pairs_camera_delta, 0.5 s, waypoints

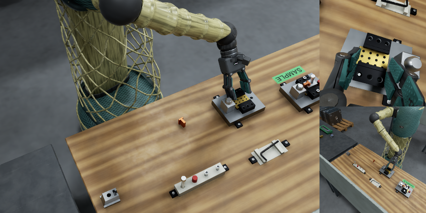R 302 -57 1382, 29 90 32, -88 38 -28, 56. Base. Camera 1123, 0 -61 -79

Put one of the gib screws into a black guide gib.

position x=+0 y=-5 z=-7 grip=+15 | base forward=+0 left=+0 turn_left=+0.0
